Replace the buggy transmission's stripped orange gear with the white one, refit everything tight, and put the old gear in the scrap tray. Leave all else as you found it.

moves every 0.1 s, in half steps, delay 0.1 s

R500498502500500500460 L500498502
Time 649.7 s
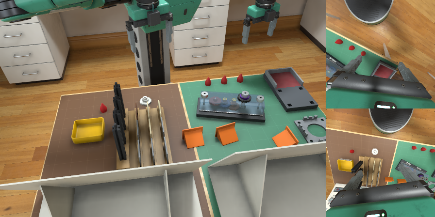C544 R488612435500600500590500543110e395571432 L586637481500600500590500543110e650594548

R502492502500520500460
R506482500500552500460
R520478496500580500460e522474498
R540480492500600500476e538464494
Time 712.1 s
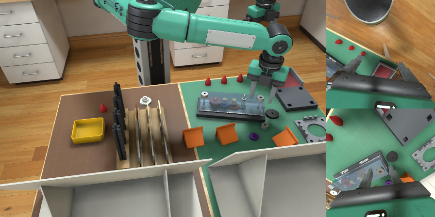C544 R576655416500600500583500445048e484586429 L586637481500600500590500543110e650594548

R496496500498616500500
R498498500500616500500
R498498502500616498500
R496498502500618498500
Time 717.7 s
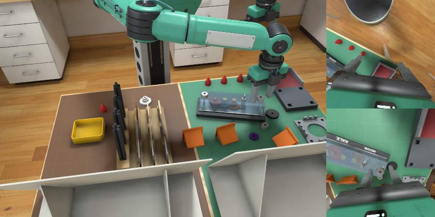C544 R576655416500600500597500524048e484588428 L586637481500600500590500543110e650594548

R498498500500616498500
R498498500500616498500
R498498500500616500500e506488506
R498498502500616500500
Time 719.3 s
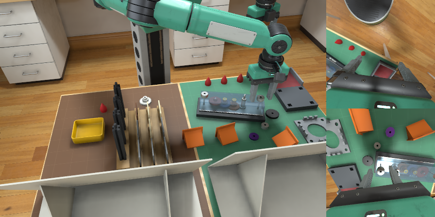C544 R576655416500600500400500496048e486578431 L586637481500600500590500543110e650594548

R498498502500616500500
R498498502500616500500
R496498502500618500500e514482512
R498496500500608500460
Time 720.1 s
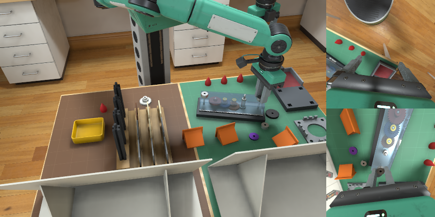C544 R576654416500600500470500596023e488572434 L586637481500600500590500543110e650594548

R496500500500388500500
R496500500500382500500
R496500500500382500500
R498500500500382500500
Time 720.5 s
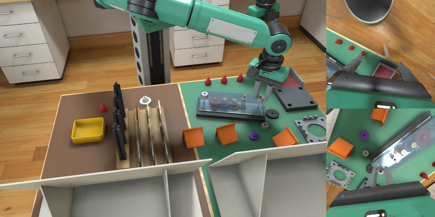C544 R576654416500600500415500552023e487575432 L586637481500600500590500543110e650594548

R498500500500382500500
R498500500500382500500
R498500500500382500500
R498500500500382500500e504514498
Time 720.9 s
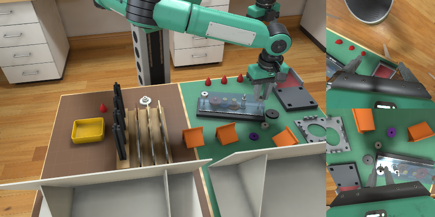C544 R576654416501600500404500471023e485579430 L586637481500600500590500543110e650594548

R498500500500382502500
R498500500500384500500
R498500500500384500500
R498500500500384500500
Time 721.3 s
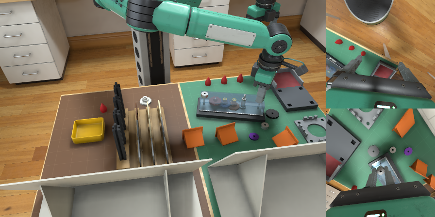C544 R576654416500600500458500409023e485582430 L586637481500600500590500543110e650594548

R498500502500382500500
R498500502500382500500
R498500502500382500500
R498500502500384500500
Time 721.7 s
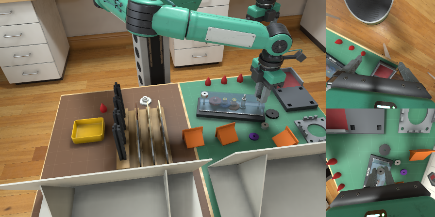C544 R576654416500600500540500408023e484585429 L586637481500600500590500543110e650594548

R498500502500382500500
R498500502500382500500
R498500502500382500500
R498500502500384500500e508506502
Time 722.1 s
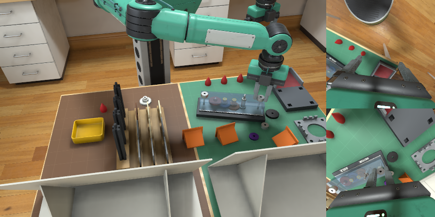C544 R576654416500600500595500468023e484587428 L586637481500600500590500543110e650594548

R498500502500384500500
R498500502500384500500
R498500502500382502500
R498500502500390502500
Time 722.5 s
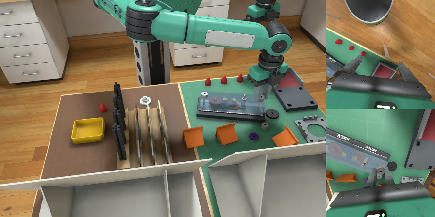C544 R576654416501600500587500548023e483588428 L586637481500600500590500543110e650595548

R498500502500430500500
hold
hold
hold
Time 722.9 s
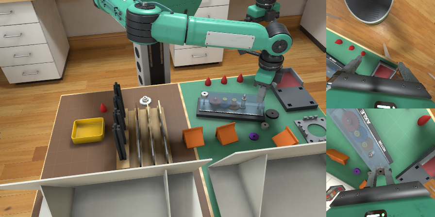C544 R576654416500600500551500586023e483589428 L586637481500600500590500543110e650594548

R496500502500506500525
R496500502500518500500
R498498502500552500500
R498496500500586500500
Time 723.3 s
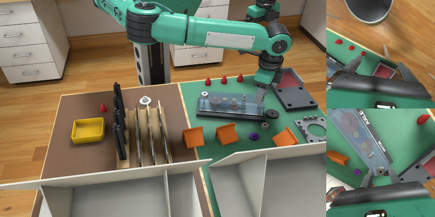C544 R576654416500600500555500583048e483589428 L586637481500600500590500543110e650595548

R498496500500604500500
R498498502500608498500
R498498502500610498500
R496498502500608500500e506488504
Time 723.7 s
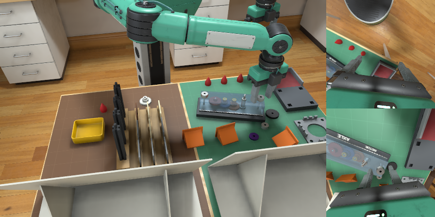C544 R576654416500600500596500529048e483589428 L586637481500600500590500543110e650594548

R496498500500606500500
R498498502500608500500
R498500502500608500500
R498498500498608500500
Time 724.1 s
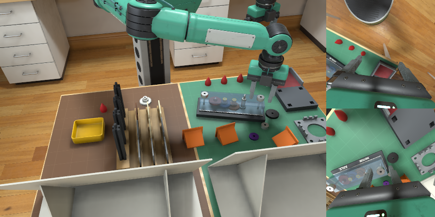C544 R576654416500600500589500454048e484586429 L586637481500600500590500543110e650594548

R498496500498608498500
R498496502500608498500
R496498502500608500500
R496500502500606500500
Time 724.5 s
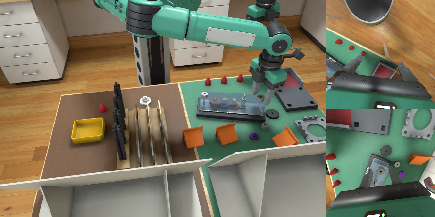C544 R576654416500600500531500405048e484584429 L586637481500600500590500543110e650594548

R498498502500606498500e508490504
R498498500500608498500
R498496500500608500500
R498498500500608500500
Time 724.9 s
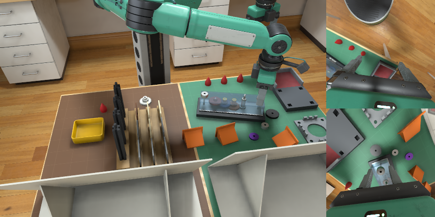C544 R576654416500600500456500410048e484582429 L586637481500600500590500543110e650594548

R496498500500608500500
R496498502500608500500
R496498502500608500500e510484508
R498498502498608500500
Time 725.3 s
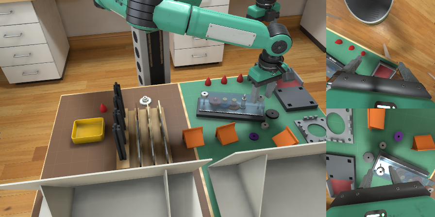C544 R576654416500600500405500467048e485580430 L586637481500600500590500543110e650594548

R498498502498608500500
R498498502500600500460
R498498500500558500460
R498498500500508500460
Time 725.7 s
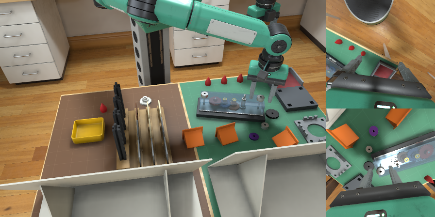C544 R576654416500600500409500541046e486576432 L586637481500600500590500543110e650594548

R496498500500452500476
R498498500500414500500
R498498500500396500500
R498498500500394500500
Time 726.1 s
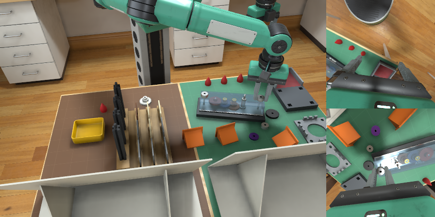C544 R576654416500600500402500519023e486577431 L586637481500600500590500543110e650594548

R498498500500392500500
R498498500500392500500
R498498500500392500500
R498498500500392500500
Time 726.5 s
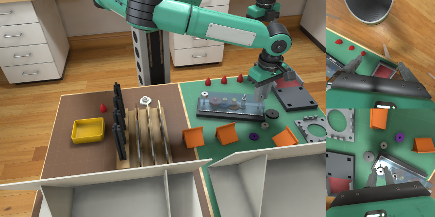C544 R576654416500600499416500446023e485580430 L586637481500600500590500543110e650594548

R498498500500392500500
R498498502500392500500
R498498502500392500500e504510500
R498498502500392502500
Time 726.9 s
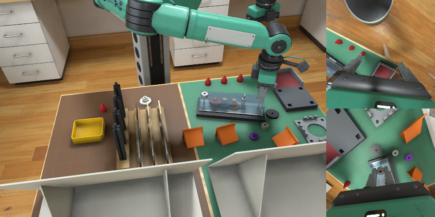C544 R576654416501600500478500402023e484583429 L586637481500600500590500543110e650594548

R498498502500392502500
R498498502500394500500
R498498502500394500500
R498498502500394500500
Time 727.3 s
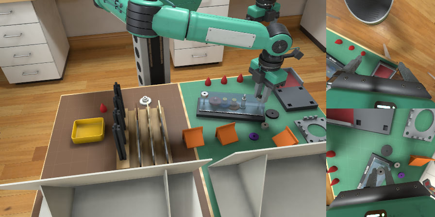C544 R576654416500600499553500415023e484585429 L586637481500600500590500543110e650594548

R498498502500392500500
R498498502502392500500
R498498502502392500500
R498498502500392500500
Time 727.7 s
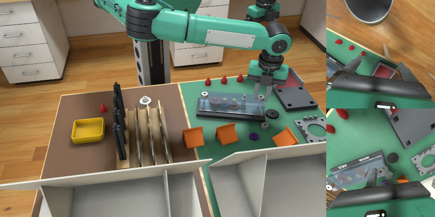C544 R576654416500600499597500476023e483587428 L586637481500600500590500543110e650594548

R498496502500392500500
R498496502500394502500
R498494502500394502500e506502504
R498494502500400500500
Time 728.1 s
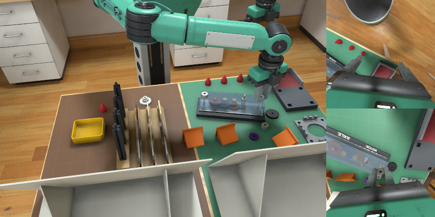C544 R576654416500600499587500550023e483589428 L586637481500600500590500543110e650594548

R498492502500434500500
hold
hold
hold
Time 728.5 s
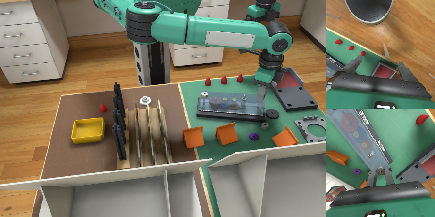C544 R576653416500600500553500585023e483589428 L586636481500600500590500543110e650594548

R496494500500500500500
R494488502500504500500
R484476504500530500500
R470470506500558500500
R448470510500582500500
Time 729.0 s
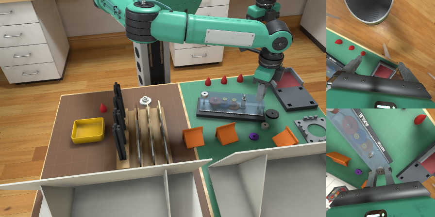C544 R575651416500600500560500580023e482588428 L586637481500600500590500543110e650594548

R428478514500594500500
R410488516500602500500e420472476
R400496518502602500500
R398500520502602500500
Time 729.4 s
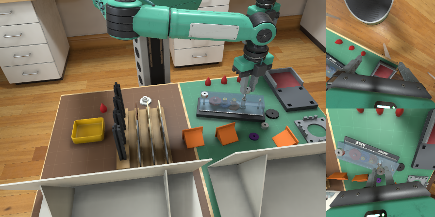C544 R562647418500600499596500527023e468582423 L586637481500600500590500543110e650594548

R396504522502604500500
R396506522500602500500
R394506520500602500500e408482496
R396506520500602500500
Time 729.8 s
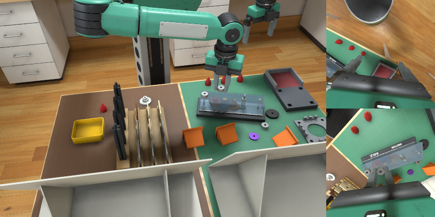C544 R541648422500600499590500455023e448578420 L586637481500600500590500543110e650594548

R398510520502604500500
R410520518502602500500
R426530516502600500500e438502506
R448538512500592500500
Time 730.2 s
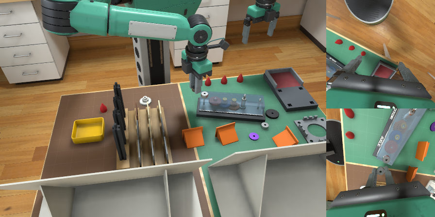C544 R520651426501600500537499407023e429576420 L586636481500600500590500543110e650595548

R468540506500576500500
R484542504500544502500
R494544502
R498544502500502500500
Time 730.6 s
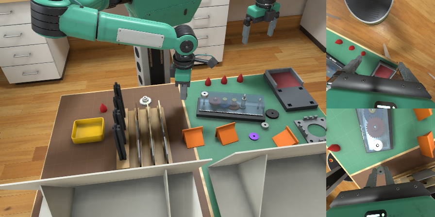C544 R513659427500600500484500401023e423578421 L586636481500600500590500543110e650594548

R500540502
R498534502
R498526502
R498518502
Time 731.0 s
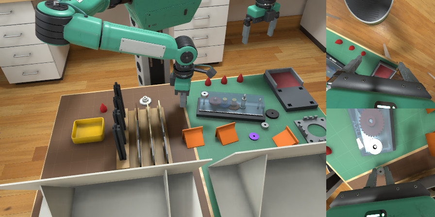C544 R513668427500600500483500401023e425583420 L586637481500600500590500543110e650594548

R500508502
hold
hold
hold
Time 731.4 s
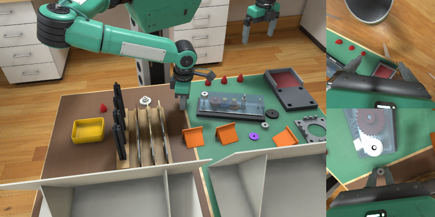C544 R513671428500600500484500401023e425584419 L586637481500600500590500543110e650594548

hold
hold
hold
R500500502
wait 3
R500498500500500500515
hold
hold
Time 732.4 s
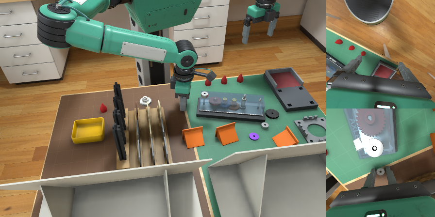C544 R513671428500600500484500401038e425584419 L586637481500600500590500543110e650594548

hold
R498494502
R498484502e502486502
R498470502
R498458502
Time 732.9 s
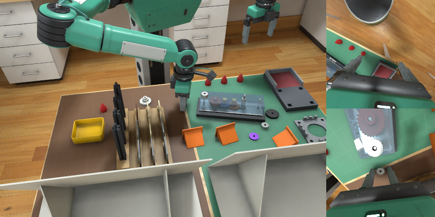C544 R513670427500600500484500401038e425583420 L586637481500600500590500543110e650595548

R498452502
R500450500
R500454500500516500500
R500458500500546500500
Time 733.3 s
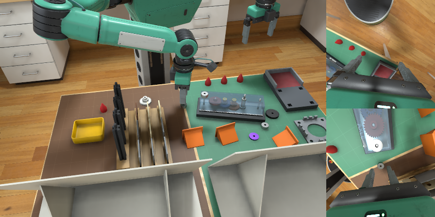C544 R513660428500600500484500401038e424578421 L586636481500600500590500543110e650595548

R508462500500574500500
R522464496500592500500e524472502
R536466492500600500500e536472500
R544468492498604500500e544474500
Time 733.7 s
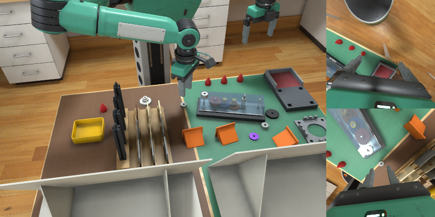C544 R515652427500600500441500419038e425574421 L586636481500600500590500543110e650595548

R548476492498606500500e550480500
R550488490500606500500e558480502
R544500490500606500500
R534512494500606500500
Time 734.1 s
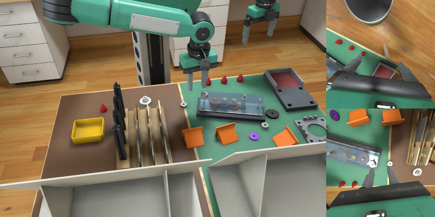C544 R525648425500600500402500482038e435568422 L586637481500600500590500543110e650594548

R522516498500600500500
R510516500500586500500
R502510500498562498500
R498504500498530498500
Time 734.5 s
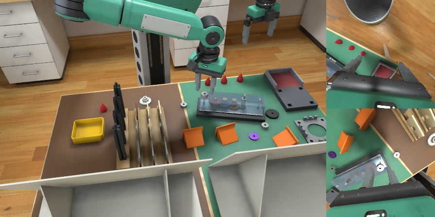C544 R531651424500600500413500550038e442567422 L586637481500600500590500543110e650594548

R498500500500508500500
hold
hold
R498506502
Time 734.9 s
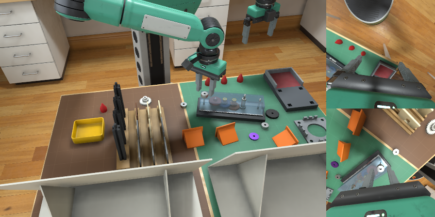C544 R531651424500600500421500561038e442567422 L586636481500600500590500543110e650594548

R496514500
R496516500
R498512500
R500506500
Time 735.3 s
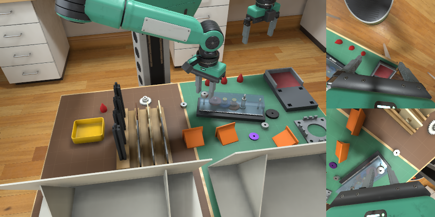C544 R530654424500600500421500561038e442568422 L586637481500600500590500543110e650594548

hold
hold
R498498502500498500462
hold
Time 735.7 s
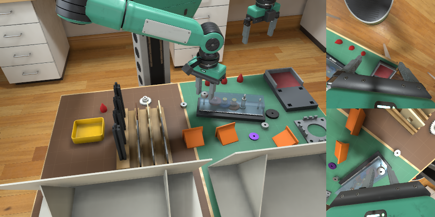C544 R531655423500600500421500561038e443569422 L586637481500600500590500543110e650594548

hold
hold
R498500500500494500500
R498500500500458500500e500504498
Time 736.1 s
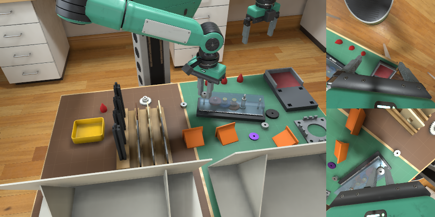C544 R531655423500600500420500560021e443569422 L586636481500600500590500543110e650594548

R498498500500418500500
R498500500500398500500
R498500502500392498500
R498498502500392498500
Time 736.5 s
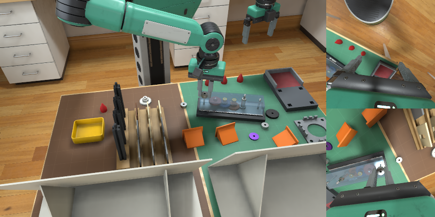C544 R531655423500600500401500516021e442571421 L586637481500600500590500543110e650594548

R498498502500392500500e496516496
R498500502500392500500
R498500502500392500500
R498500502500392500500e502512498
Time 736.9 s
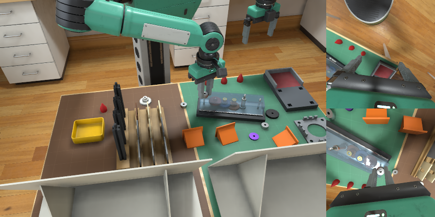C544 R531655423500600500418500443021e441574420 L586637481500600500590500543110e650594548

R498500500500392500500
R498500500500392500500
R498500500500392500500
R498500500500392500500
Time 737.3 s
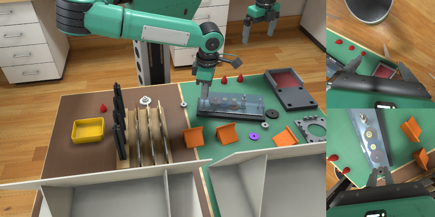C544 R531655423500600499482500402021e440577420 L586637481500600500590500543110e650594548

R498500500500392500500e502510498
R498500500500392500500
R498500500500392500500
R498500500500394502500
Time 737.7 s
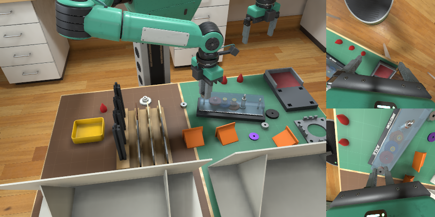C544 R531655424501600500557499418021e439579419 L586636481500600500590500543110e650594548

R498500500500394502500
R498500500500392500500e500510498
R498500500500392500500
R498500500500392500500
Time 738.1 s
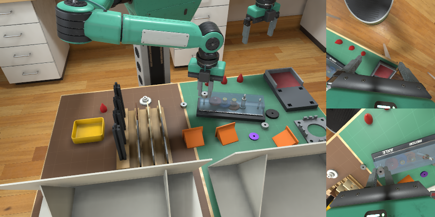C544 R531655424500600500598500480021e439582419 L586636481500600500590500543110e650594548

R498500500500392500500
R498500500500392500500e502506500
R500500500500392500500
R500500500500392500500
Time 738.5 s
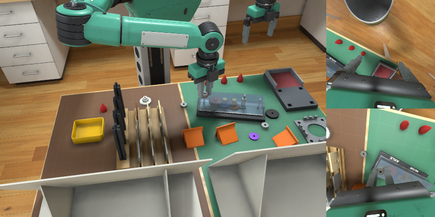C544 R530655424500600500584500554021e438583419 L586637481500600500590500543110e650594548

R500500500500400500500
R500500500500434500500
hold
hold
